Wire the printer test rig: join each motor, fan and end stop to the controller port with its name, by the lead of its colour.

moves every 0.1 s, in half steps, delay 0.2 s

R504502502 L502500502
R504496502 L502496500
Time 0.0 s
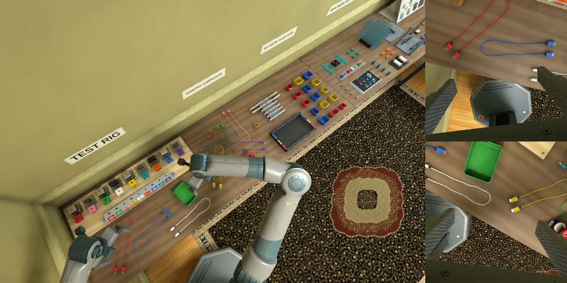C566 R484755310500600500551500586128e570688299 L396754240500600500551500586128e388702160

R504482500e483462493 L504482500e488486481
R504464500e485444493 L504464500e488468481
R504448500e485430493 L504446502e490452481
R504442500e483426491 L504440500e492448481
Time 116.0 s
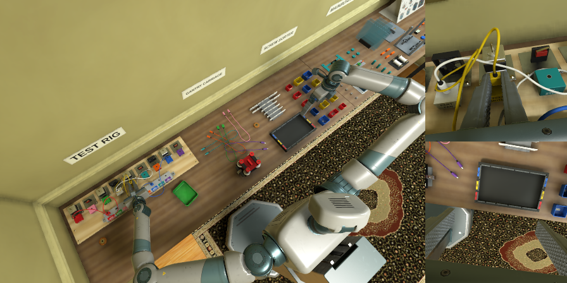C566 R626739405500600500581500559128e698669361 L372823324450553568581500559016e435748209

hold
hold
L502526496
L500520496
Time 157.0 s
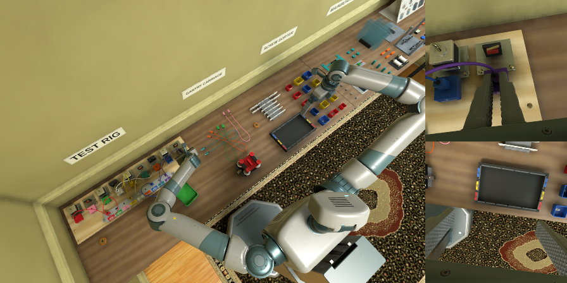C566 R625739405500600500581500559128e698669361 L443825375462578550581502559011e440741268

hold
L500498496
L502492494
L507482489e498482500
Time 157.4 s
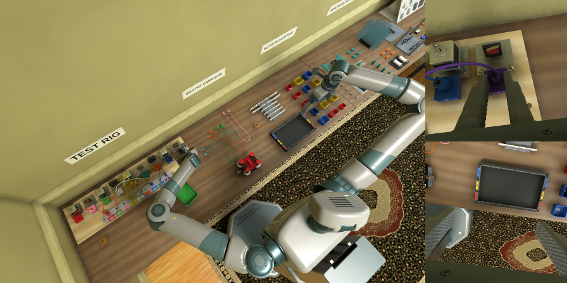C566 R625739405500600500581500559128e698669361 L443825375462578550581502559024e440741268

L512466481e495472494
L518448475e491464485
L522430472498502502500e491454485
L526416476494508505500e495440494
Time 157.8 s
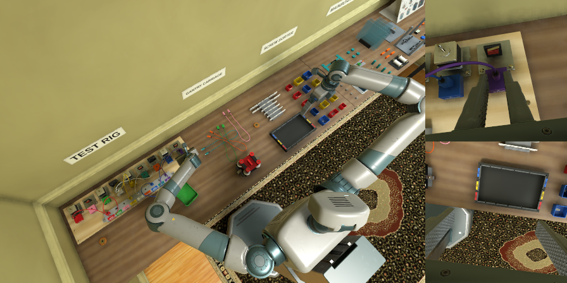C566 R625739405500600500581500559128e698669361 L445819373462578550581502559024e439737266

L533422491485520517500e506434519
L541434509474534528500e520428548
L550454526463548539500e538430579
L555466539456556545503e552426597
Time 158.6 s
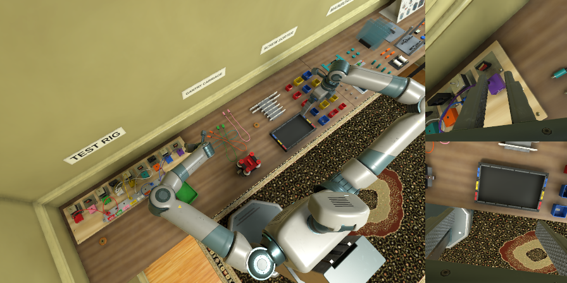C566 R625739405500600500581500559128e698669361 L461800379455579541588547507027e449714285

L557510545444566542500e588468596
L557514545445564540500e595472592
L557518545443564539500
L557518545441566537500
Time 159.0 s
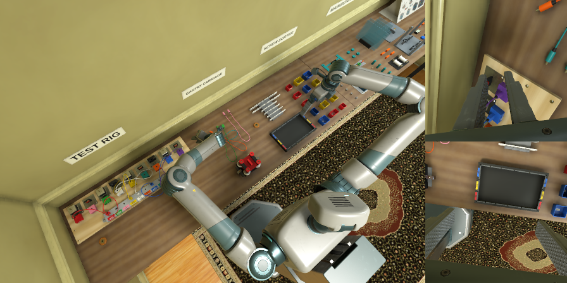C566 R625739405500600500581500559128e698669361 L471801387449579533565561455027e464708302

L557522545439566535500
L557526543439566533500
L559530545437564531500e587548563
L557534545437564529500e580568557
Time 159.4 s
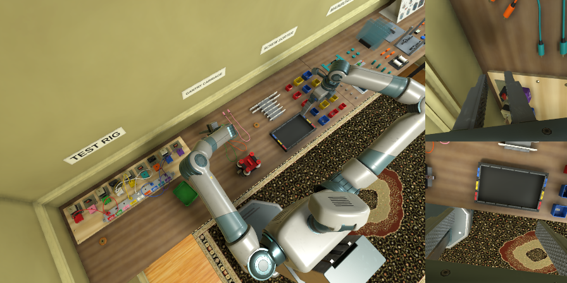C566 R625739405500600500581500559128e698669361 L481805396443578525525546415027e482709317

L553542540440558527500e574584548
L545548534448552522500e565594541
L532558523462538517500e548592528
L519564514477524510500e531592515
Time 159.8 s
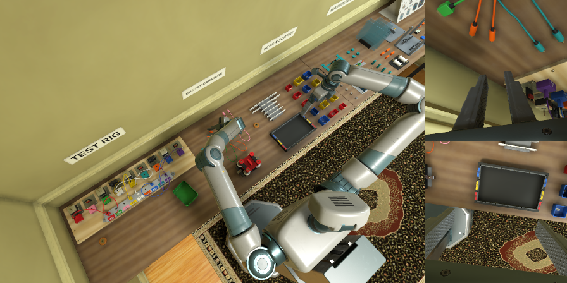C566 R625739405500600500581500559128e698668361 L490811403438577518490516402027e492718324

L510560505490512505500
L502544500
L500524498
hold
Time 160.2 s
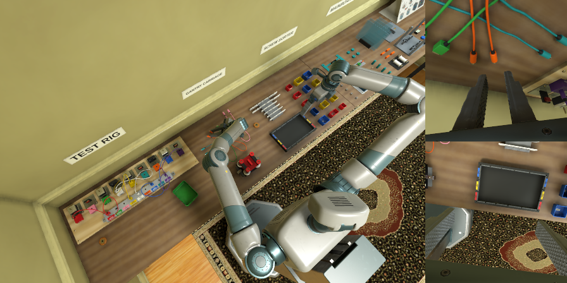C566 R625739405500600500581500559128e698669361 L493822406436575516476500403027e499735328

L500504496
hold
hold
hold
L500500498
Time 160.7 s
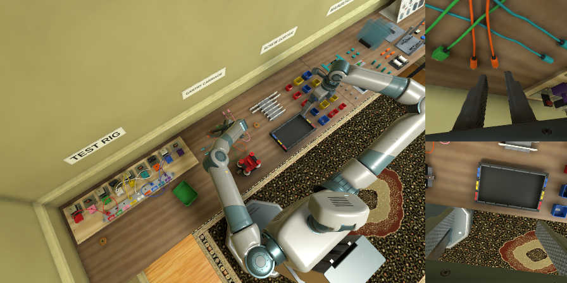C566 R625739405500600500581500559128e698669361 L493823406436575516475500403027e499736327

L498504498
L494514500
L490528501500502500500
L484540503
L484542503
L486536501
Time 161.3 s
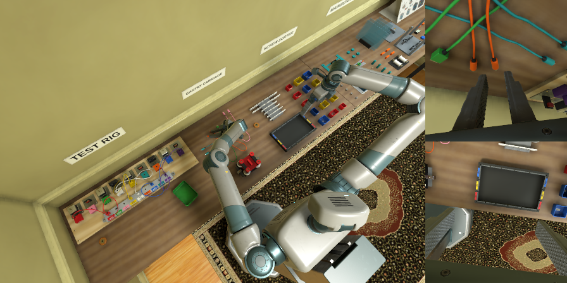C566 R625739405500600500581500559128e698669361 L492827406436575516475500403027e500739327

L490528499
L494518500
L496512498
Le502510498
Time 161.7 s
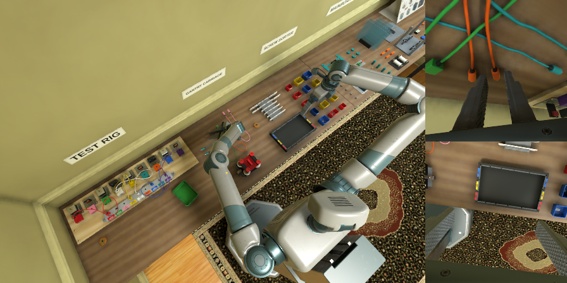C566 R625739405500600500581500559128e698669361 L490833407436575516475500403027e500744327

L498502498500500500473
hold
hold
hold
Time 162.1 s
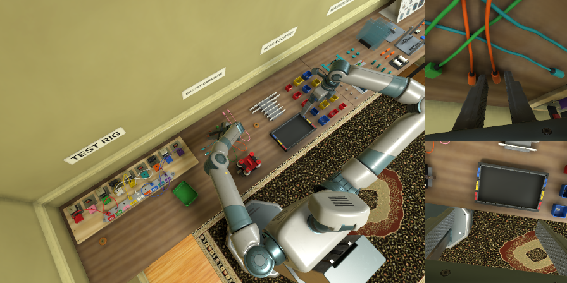C566 R625739405500600500581500559128e698668361 L490834407436575517475500403027e500745327

L500494496
L500484496
L502462496502500498500
L504438496504498496500
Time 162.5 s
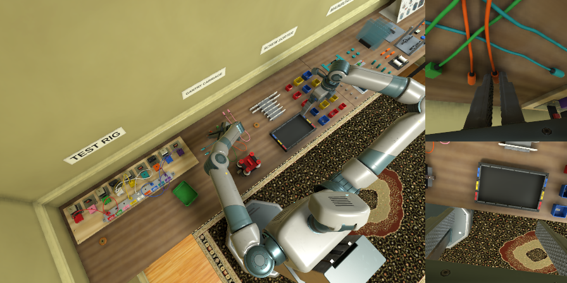C566 R625739405500600500581500559128e698668361 L490833407436575516475500403011e500745327

L512414495513494493500
L525400492521486486500
L537390489532480481500
L545384486538476475500e450422476
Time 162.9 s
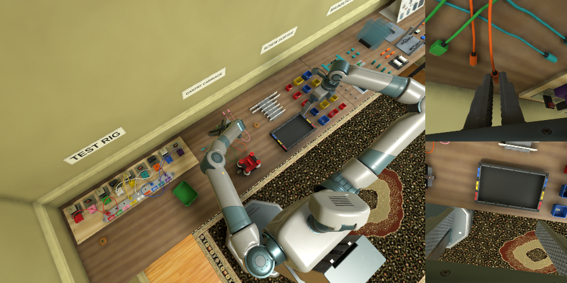C566 R625739405500600500581500559128e698668361 L492819407439577520478508403011e494735325

L549380484541474471500e450424472
L551378484541472467500e452428468
L551380486541470465500e458436468
L551380486541470463500
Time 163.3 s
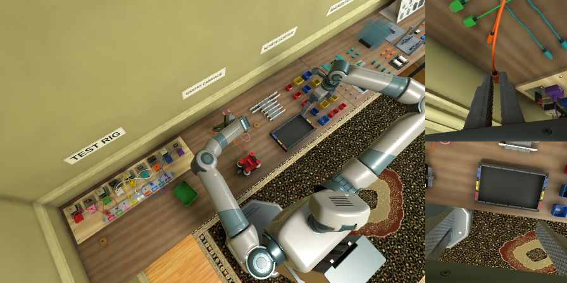C566 R625739405500600500581500559128e698668361 L500798405448580531496534406011e484721320

L549378486539470463500
L545378484537470463500
L539376485537470461500
L531374487535472461500
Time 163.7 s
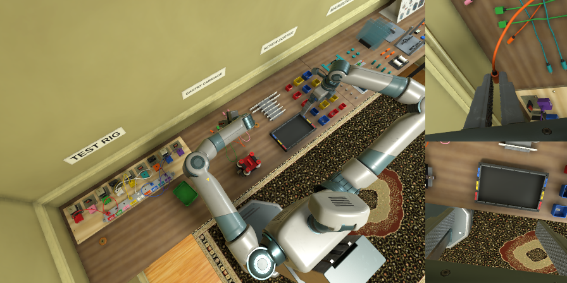C566 R625739405500600500581500559128e698669361 L510776403460581542523554419011e477712314

L527372486536472459500e467460463
L525372486534472457500e471458463
L523372486532472456500e477462468
L523372486530472456500
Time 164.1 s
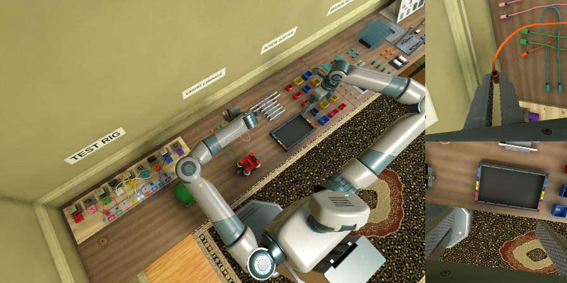C566 R625739405500600500581500559128e698669361 L514756401470580553547560436011e472707309

L525372486530474454500
L523370486528474452500
L523372486528474452500
L523372486526474452500e492470479
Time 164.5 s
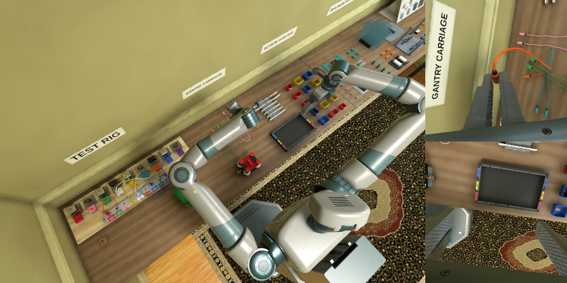C566 R625739405500600500581500559128e698669361 L519729398484575565576551460011e467699302

L523372486524476450500e494468479
L525370484524478450500
L523374484522480450500
L521376486520480449500
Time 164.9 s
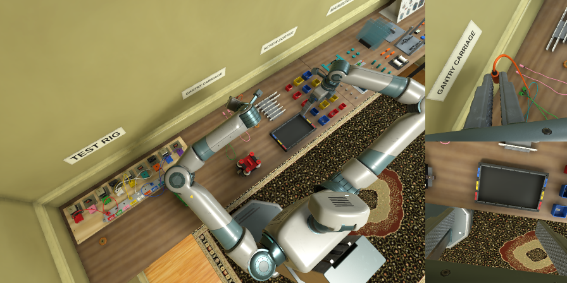C566 R625739405500600500581500559128e698669361 L524706396495567574593530479011e465694298

L519396488518484455500
L515422491513488467500
L509452493508492479500
L504476494
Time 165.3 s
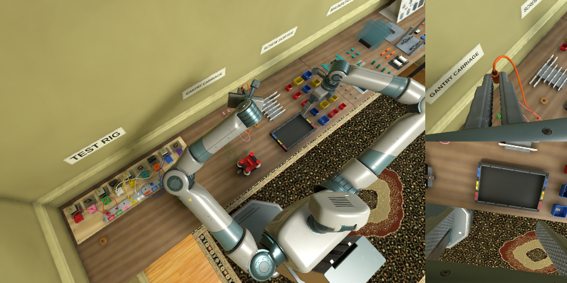C566 R625739405500600500581500559128e698669361 L527687395504559581600504492011e466691297

hold
L500500496502500500500
hold
hold
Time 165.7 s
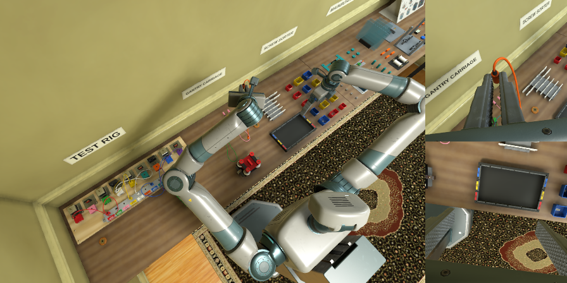C566 R625739405500600500581500559128e698669361 L528683394506558582600500493011e466690297

L498500496
hold
hold
hold
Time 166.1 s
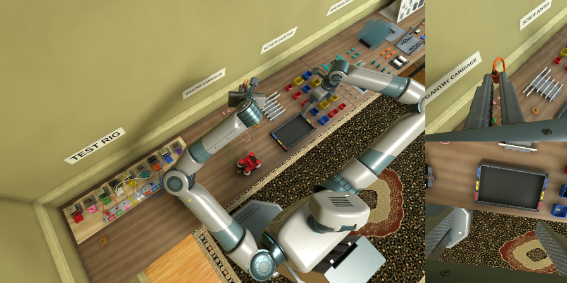C566 R625739405500600500581500559128e698669361 L528684394505557582600500493011e466690296

hold
hold
hold
hold
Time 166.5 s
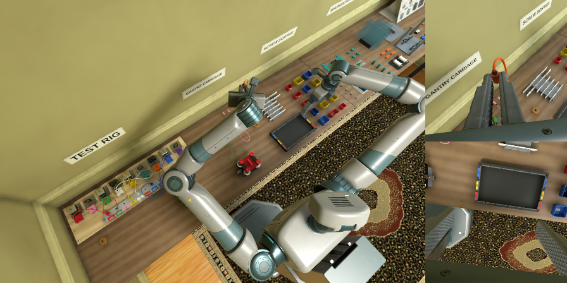C566 R625739405500600500581500559128e698669361 L528684394505557582600500493011e466690296

hold
hold
hold
hold
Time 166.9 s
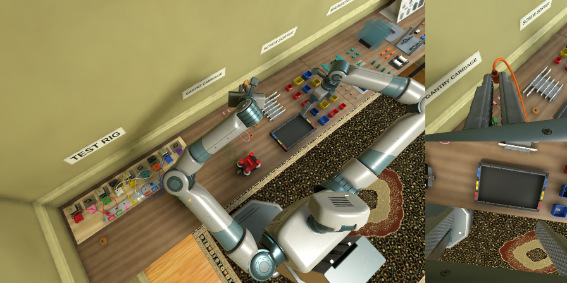C566 R625739405500600500581500559128e698669361 L528684394505557582600500493011e466690296

hold
hold
hold
hold
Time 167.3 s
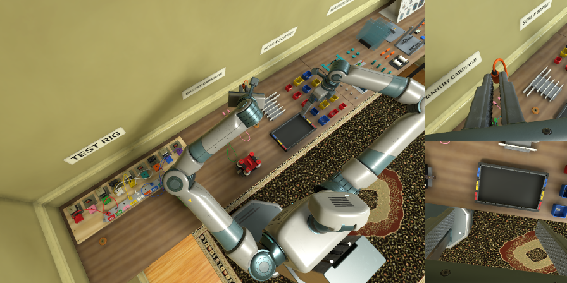C566 R625739405500600500581500559128e698669361 L528684394505557582600500493011e466690296

hold
hold
hold
hold
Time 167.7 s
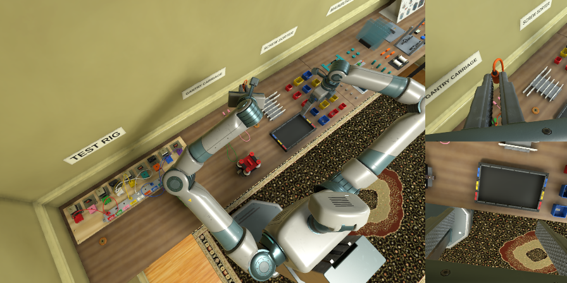C566 R625739405500600500581500559128e698669361 L528684394505557582600500493011e466690296

hold
hold
hold
hold
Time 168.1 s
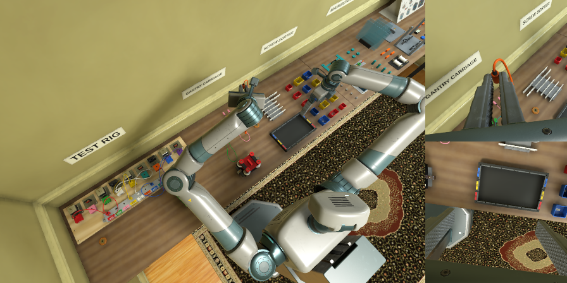C566 R625739405500600500581500559128e698669361 L528684394505557582600500493011e466690296

hold
hold
hold
hold
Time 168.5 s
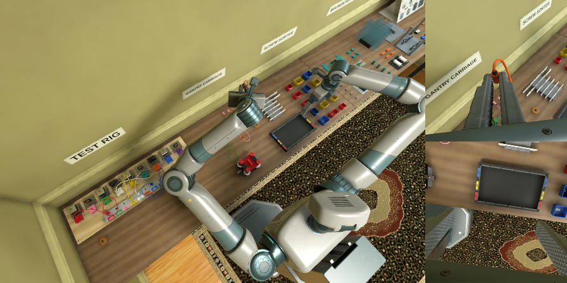C566 R625739405500600500581500559128e698669361 L528684394505557582600500493011e466690296

hold
hold
hold
hold
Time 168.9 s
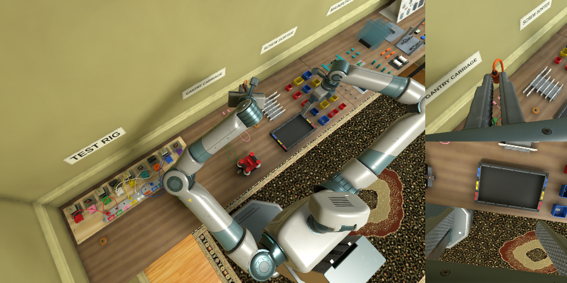C566 R625739405500600500581500559128e698669361 L528684394505557582600500493011e466690296

hold
hold
hold
hold
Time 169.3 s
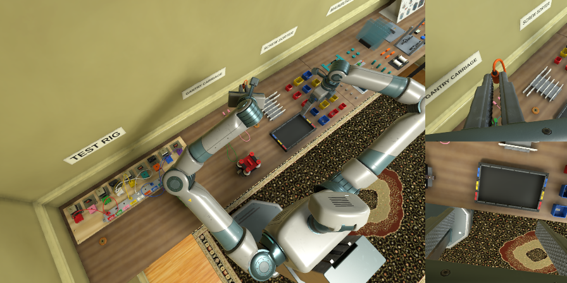C566 R625739405500600500581500559128e698669361 L528684394505557582600500493011e466690296

hold
hold
hold
hold
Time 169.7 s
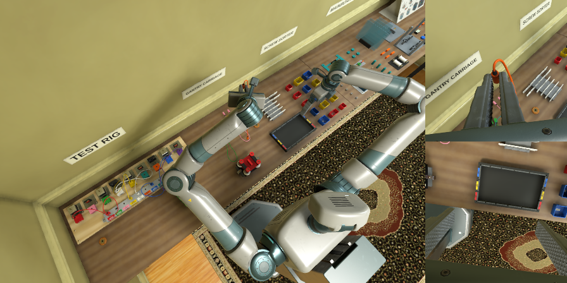C566 R625739405500600500581500559128e698669361 L528684394505557582600500493011e466690296

hold
hold
hold
L489500483502502498500
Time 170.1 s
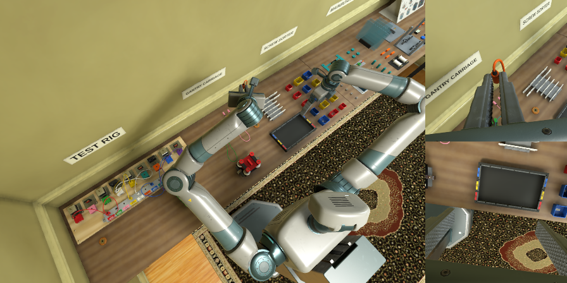C566 R625739405500600500581500559128e698669361 L528684394505557582600500493011e466690296

L477500468504506498500
L455500442508510497500
L438500421512514495500
L424500403515516491500e410560404
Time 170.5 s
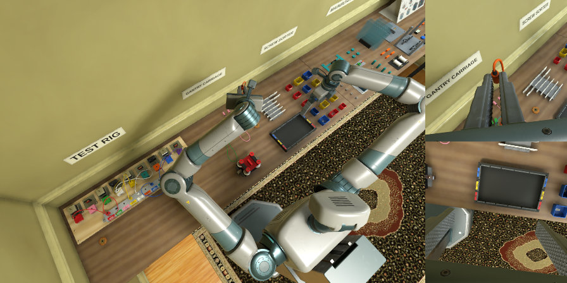C566 R625739405500600500581500559128e698669361 L525683390508555583600500491011e461693292

L418500395517518491500e409566388
L419500393517518491500e415574383
L419500393517518493500e426578379
L419500393519516494500
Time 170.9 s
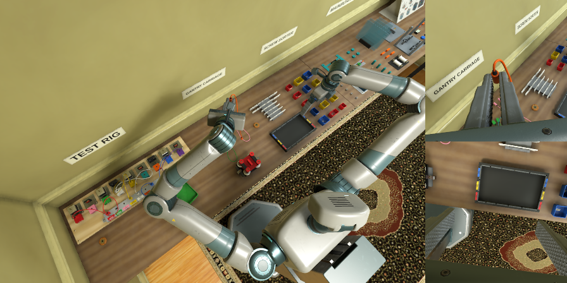C566 R625739405500600500581500559128e698669361 L512683375518547586598497482011e448701279

L417500393519516494500
L417500393521516494500
L417500393521516494500
L417500393521514494500
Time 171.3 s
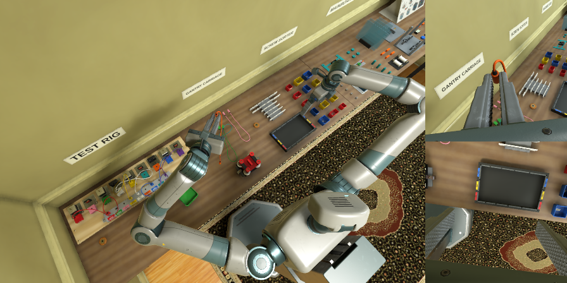C566 R625739405500600500581500559128e698669361 L497683356528536589596495472011e436716256

L418500395521514494500
L418500395523514494500
L416500395523514494500
L416498395523512494500
